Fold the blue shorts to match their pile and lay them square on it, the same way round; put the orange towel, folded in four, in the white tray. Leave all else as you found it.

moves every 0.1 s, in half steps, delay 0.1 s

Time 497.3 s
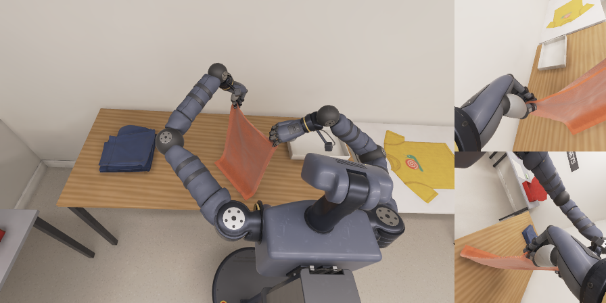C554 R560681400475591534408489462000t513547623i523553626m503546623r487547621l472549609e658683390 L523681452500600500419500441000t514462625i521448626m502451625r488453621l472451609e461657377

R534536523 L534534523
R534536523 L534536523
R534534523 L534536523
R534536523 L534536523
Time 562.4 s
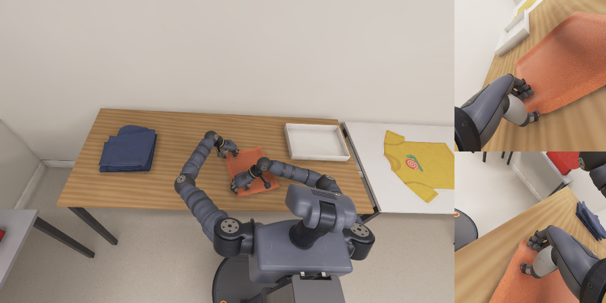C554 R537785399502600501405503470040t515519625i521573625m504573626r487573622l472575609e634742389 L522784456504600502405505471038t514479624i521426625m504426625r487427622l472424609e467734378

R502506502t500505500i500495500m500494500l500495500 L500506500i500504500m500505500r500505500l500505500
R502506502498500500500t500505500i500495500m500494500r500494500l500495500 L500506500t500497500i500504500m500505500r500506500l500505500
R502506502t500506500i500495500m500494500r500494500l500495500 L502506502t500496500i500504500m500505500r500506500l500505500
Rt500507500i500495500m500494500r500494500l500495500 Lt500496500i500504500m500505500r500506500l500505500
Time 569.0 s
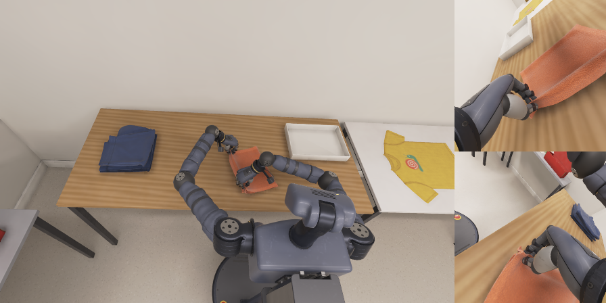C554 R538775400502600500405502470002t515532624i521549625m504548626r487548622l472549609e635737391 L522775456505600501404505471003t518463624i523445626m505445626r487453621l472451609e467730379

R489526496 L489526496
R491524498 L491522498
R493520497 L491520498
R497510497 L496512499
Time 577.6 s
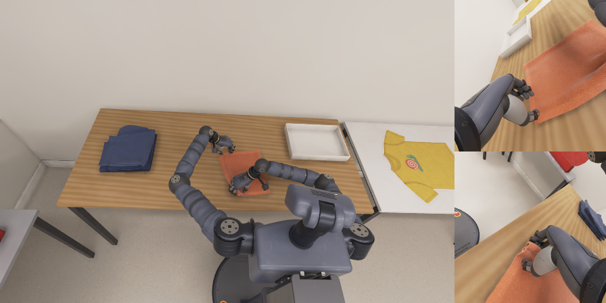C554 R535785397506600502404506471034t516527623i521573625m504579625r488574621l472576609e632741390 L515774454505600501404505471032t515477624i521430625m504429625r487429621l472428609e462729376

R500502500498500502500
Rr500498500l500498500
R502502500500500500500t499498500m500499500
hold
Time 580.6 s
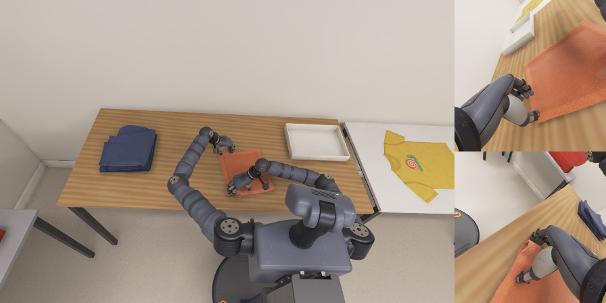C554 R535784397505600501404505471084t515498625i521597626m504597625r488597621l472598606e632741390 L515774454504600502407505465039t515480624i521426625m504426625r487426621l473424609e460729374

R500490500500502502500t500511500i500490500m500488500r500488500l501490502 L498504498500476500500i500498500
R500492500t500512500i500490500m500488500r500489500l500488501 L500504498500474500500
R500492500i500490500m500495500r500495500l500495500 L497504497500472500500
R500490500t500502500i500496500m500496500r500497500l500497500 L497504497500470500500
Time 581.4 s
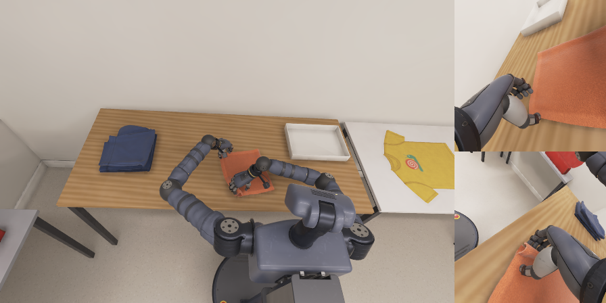C554 R535780397504600501404504472048t515515625i521578626m504577625r488577621l473578610e632740390 L514776453504600503427504432048t515485624i521422625m504421625r487421621l473420609e454729368

R502490500t500499500i501500500m500501500r500503500l500503500 L497506497500464502500
R502492500i500501500 L497506495498464500500
R500492500m500501500 L497506497498464500500
R500494500 L497506497500464500500
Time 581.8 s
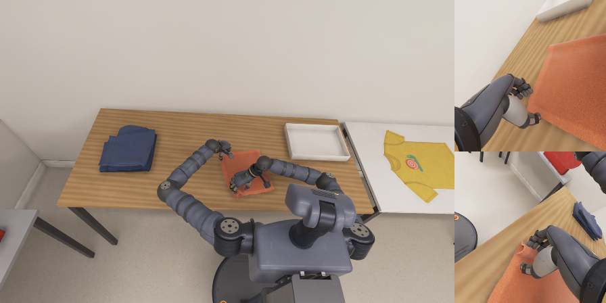C554 R535778397503600501404503473043t515518624i521576625m504576625r488576622l473578610e633739390 L513777452502600503450503413048t515485624i521422625m504421625r487421621l473420609e452727366

R500494500498502502500 L497504497500464500500
R498494500 L497504497500464500500
R498496498500504502500 L500504498500468500500
R496496499 L498506498498470500500
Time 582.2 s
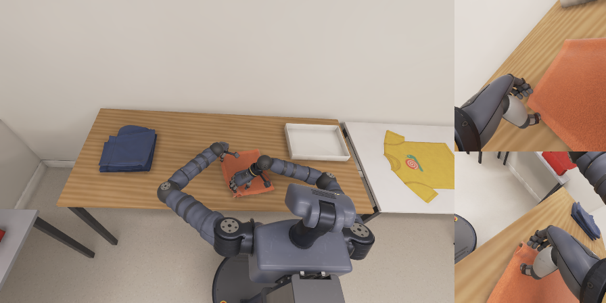C554 R535777397502600500404502474044t515517624i521576626m504577625r488577622l473579610e633739391 L512779451501600503475503403048t515485624i521422625m504421625r487421621l473420609e452729366

R496496499500504500500 L497504497498472500500
R494496499498502502500 L497504497500472500500
R494498499498502502500 L499504496500474500500
R496498499 L500504498498476500500
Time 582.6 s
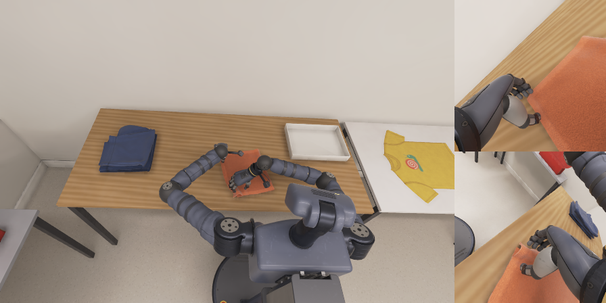C554 R534776397501600500403501476044t515517624i521576626m504577625r488577622l473579610e633739391 L511780451500600503497503400048t515485624i521422625m504421625r487421621l473420609e454731367

R496498499500502500500 L498504498498478500500e508498510
R496498501500502502500 L498504498500480502500
L500500498500488502500
hold
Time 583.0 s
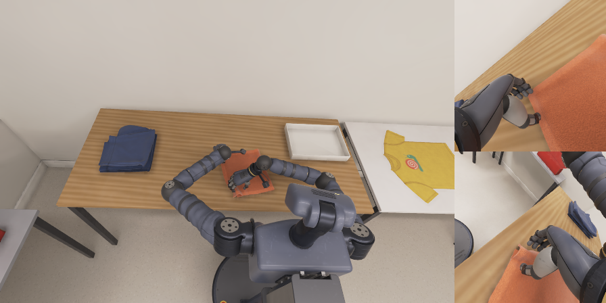C554 R533776397500600500403500478044t515517624i521576626m504577625r488577622l473579610e632739391 L511781450500600502514502401048t515485624i521422625m504421625r487421621l473420609e455731369

R500500498
L500500500
hold
R500504500 L500504500
R498508500 L500508500
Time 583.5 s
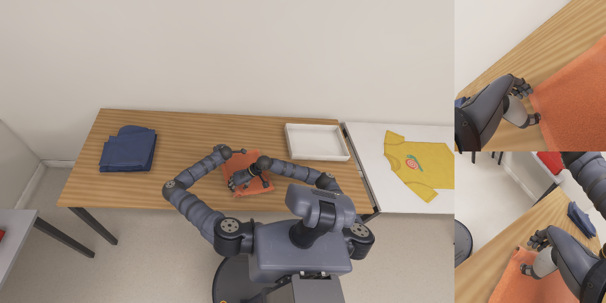C554 R533776397500600500402500478044t515517624i521576626m504577625r488577622l473579610e632739390 L511780450499600502516502401048t515485624i521422625m504421625r487421621l473420609e456731369

R498512498 L498512500
R498512498 L498514500
R496514501 L498514500
R496514501 L498512500
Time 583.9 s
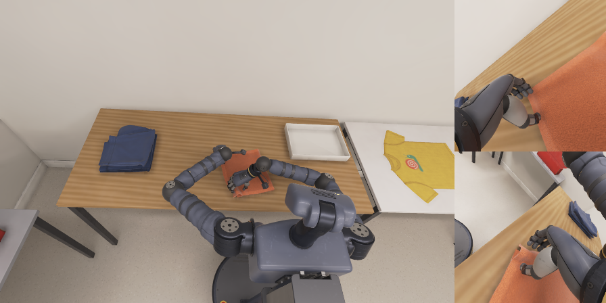C554 R532778397500600500403500478044t515517624i521576626m504577625r488577622l473579610e632740390 L511783450499600502516502401048t515485624i521422625m504421625r487421621l473420609e456732369

R498512498 L498512500
R498508498 L498510500
hold
hold
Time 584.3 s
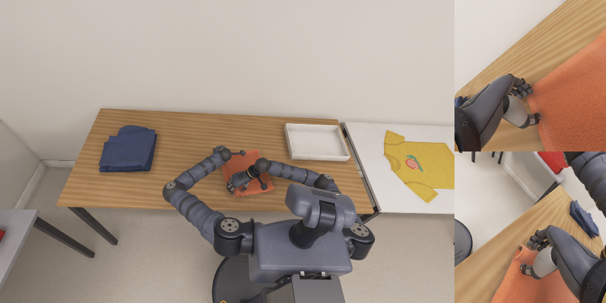C554 R532780397500600500403500478044t515517624i521576626m504577625r488577622l473579610e631741390 L510785451499600502516502401048t515485624i521422625m504422625r487421621l473420609e456733368

R500502502
hold
Lm500500501
hold
Rt500505500i500494500m500495500r500495500l500497500 L500506498t500495500i500505500m500505500r500505500l500506500
L499506496m500505500
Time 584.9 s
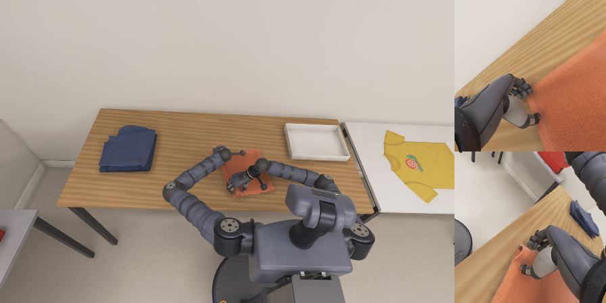C554 R531781397500600500403500478044t515517624i521576626m504577625r488577622l473579610e631741389 L510785451500600503516503401048t515485624i521422625m504422625r487421621l473420609e456733368

Rt500505500i500494500m500495500r500495500l500497500 L499508494t500495500m500505500r500505500l500505500
Rt500504500i500494500m500495500r500495500l500496500 L500508492t500496500i500505500m500505500r500505500l500505500
Rt500504500i500494500m500495500r500495500 L500506492t500496500m500505500r500505500l500505500
Ri500494500m500495500r500495500l500496500 L500506492t500496500i500504500m500505500r500505500l500505500
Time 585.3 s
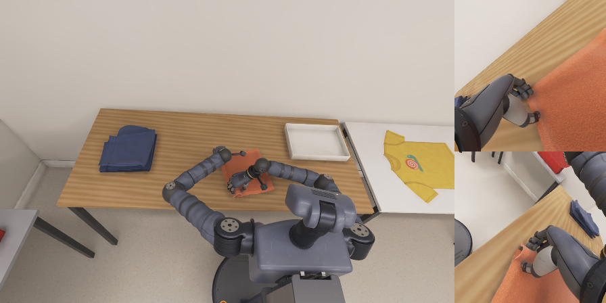C554 R531781397500600500403500478032t515523624i521569626m504570625r488571622l472575610e631741389 L511785450500600503516503401039t515480624i521425625m504428625r487427621l473427609e456733368

Rt500504500i500494500m500495500r500495500l500496500 L500508492t500496500i500505500m500505500r500505500l500505500
Rt500504500i500494500m500495500r500495500l500496500 L500508492t500496500m500505500r500505500l500505500
Rt500504500i500494500m500495500r500495500l500495500 L500508490t500496500i500505500m500505500r500505500l500505500
Rt500504500i500494500m500495500r500495500l500495500 L500508490t500496500i500505500m500505500r500505500l500505500
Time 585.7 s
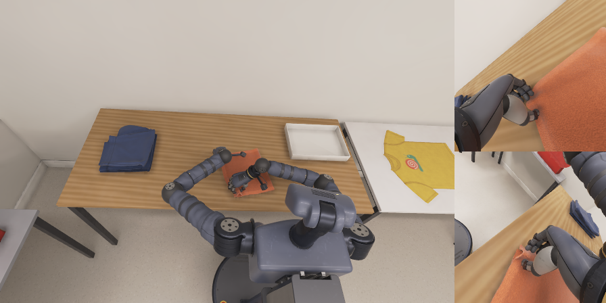C554 R531781397500600500403500478021t515527624i521561626m504564625r488564622l472570610e631741389 L511785449500600503516503401029t515476624i521429625m504434626r487434621l473433609e455733367

Rt500504500i500493500m500495500r500495500l500494500 L502508491t500496500i500505500m500506500r500505500l500505500
Rt500504500i500493499m500495500r500495500l500494500 L502508491t499496500i500505500m500506500r500505500l500505500
Rt500505500i500493499m500495500r500495500l500494500 L502508489t499496500i500506500m500506500r500505500l500505500
Rt500506500i500493499m500494500r500495500l500494500 L500508490t500496500i500506500m500506500r500505500l500505500
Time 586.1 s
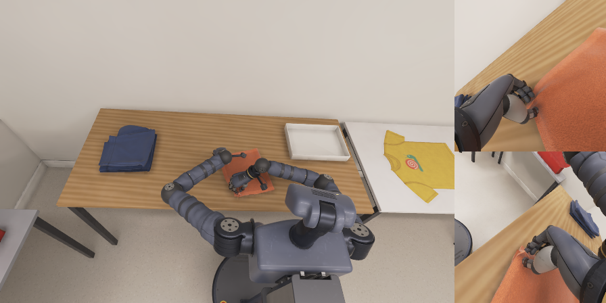C554 R531781397500600500403500478011t515531625i521554626m504558626r488558622l472563610e631741389 L511785447499600503516503401019t515471624i521434626m504440626r487440621l473440609e455733367

Rt500507499m500494499r500495500l500494500 L500508492t500496500i500506499m500506499r500505500l500505500
Rt500503499i500494498m500493499r500495500l500494500 L500508492t500496500i500507499m500506499r500505500l500505500
Ri500497499m500492499r500495500l501494500 L500508492t500495500m500506499r500505500l500505500
Rm500493499r500495500l501494499 Lt500494500i500505500m500506499r500505500l500505500
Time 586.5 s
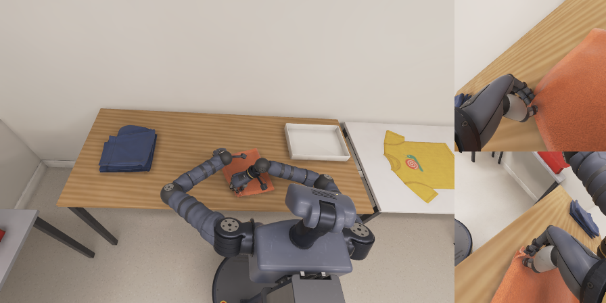C554 R531781397500600500403500478007t514530626i521550625m504554626r487552622l472555610e631741389 L511785446500600503516503401010t515467625i521439625m504445626r487446622l472446609e454734366

Rt502514497i499495498m500497498 Lt500493500i500505500m500505499r500505500
Rt504529491i498488495m501494496 Lt500498499i500506499m500502498
Rt506541482i497481490m501491494l500499500 Lt500489497m500506497
Rt507543479i498478489m501489494 Lt502474490i499513495m501511495
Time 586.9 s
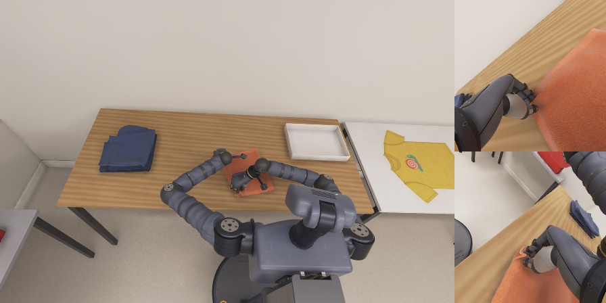C554 R531781397500600500403500478003t513531625i520548625m504550626r487548622l473550609e631741389 L511784446500600503516503401007t516466626i521442626m504446627r487452622l472451609e454733366

Ri499477488 Lt504461482i499520492m501514494
Lt504460478i499522489m502515492
Rt507543478m503488494 Li498522490
L502510498
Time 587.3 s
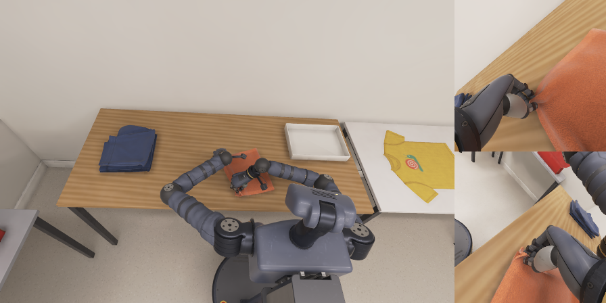C554 R531781397500600500403500478002t513533625i521549625m502550626r487548622l473549609e631741389 L511784445499600503516503401000t518460624i522443626m501449626r487453622l472451609e454733366

Lm504512494
Li496522490
hold
Lm501512493
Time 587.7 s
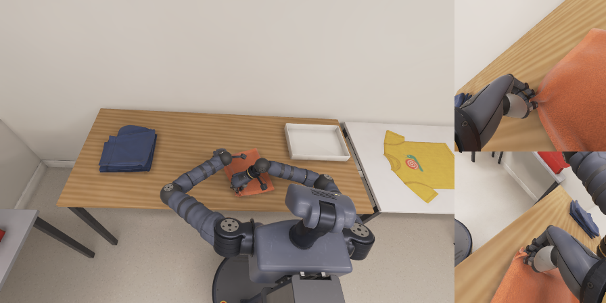C554 R531781397500600500403500478002t513533625i521550625m502550626r487548622l473549609e631741389 L511784445500600503516503401000t519459624i524443626m504450626r487453622l472451609e454733366

Lt502464480
hold
hold
R500494502 L498502498
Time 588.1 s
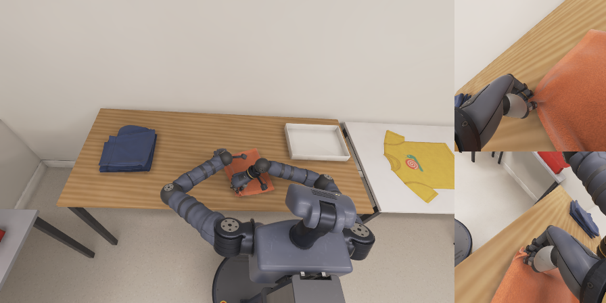C554 R532781397500600500403500478002t513533625i521550625m502550626r487548622l473549609e631741389 L512784445500600503515503401000t517459624i520442626m502451626r487453622l472451609e454734366

R502484502 L502490500
R504476501 L504476501
R506474501 L509466502
R508472500 L511460502i500524489
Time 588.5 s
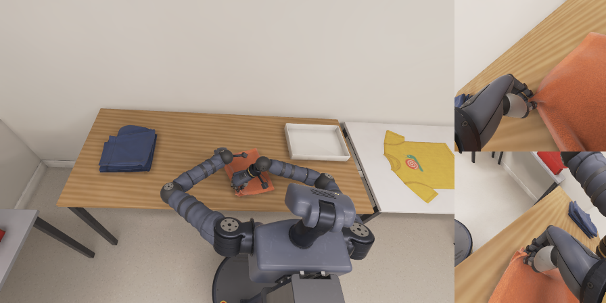C554 R532778397500600500403500478002t513533625i521550625m502550626r487548622l473549609e632740390 L512782445500600502516502401000t517459624i520442626m502451626r487453622l472451609e454733367

R509468502 L513460501
R509466502 L513458503
R511464502e508476508 L513452503e505478515
R513464501 L515450503e505478515
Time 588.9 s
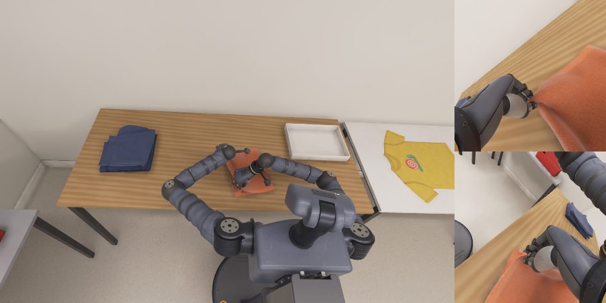C554 R534770398500600500403500478002t513533625i521550625m502550626r487548622l473549609e633737391 L515772446500600502516502401000t517458624i519442626m502451626r487453622l472451609e455730369

R513462503 L515450503e507482515
R513462503 L517452504e512482518
R513464503 L517452504e512480518
R515468503 L517456504
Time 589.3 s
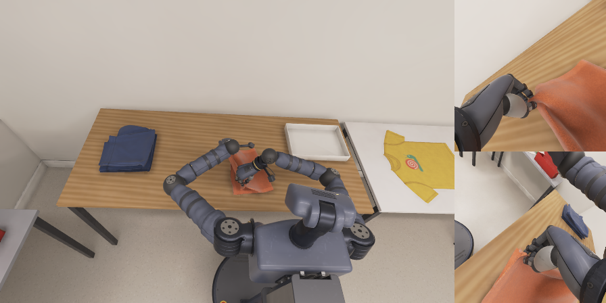C554 R537762398500600500402500478002t513533625i521550625m502550626r487547622l473549609e635732393 L518762447499600502516502401000t517458624i519442626m502451626r487453622l472451609e457726373

R517470502 L519460504
R517472502 L522464505
R515474503 L520466506
R515478503 L519470504
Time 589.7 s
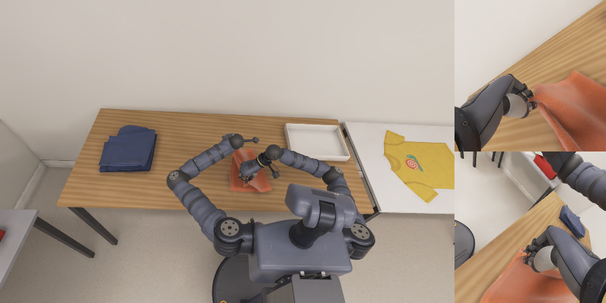C554 R540756399500600500403500478002t513533625i521550625m502550626r487547622l473549609e638729393 L522753448499600502516502401000t517458624i519442626m502451626r487453622l472451609e461722377

R515480503 L519472504
R511486502 L513480503
R504494501
hold
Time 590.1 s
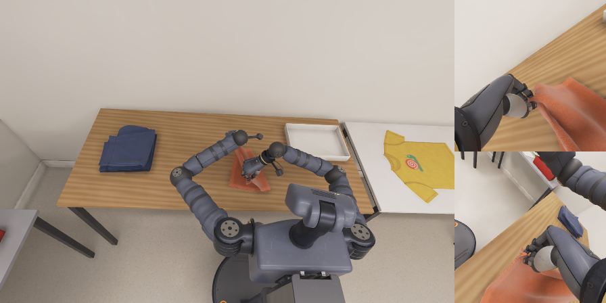C554 R543752400500600500402500478002t513533625i521550625m502550626r487547622l473549609e640727393 L526748449499600502516502401000t517458624i519442626m502451626r487453622l472451609e464720380

hold
hold
Li501517493
Li501493500
Li501493500
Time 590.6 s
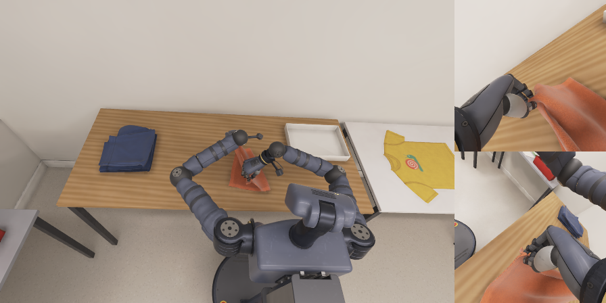C554 R543752400500600500403500478002t513533625i521550625m502550626r487547622l473549609e640727393 L526748449499600502516502401000t517458624i520442626m502451626r487453622l472451609e464720380

Li500493500
Li500497499
hold
hold
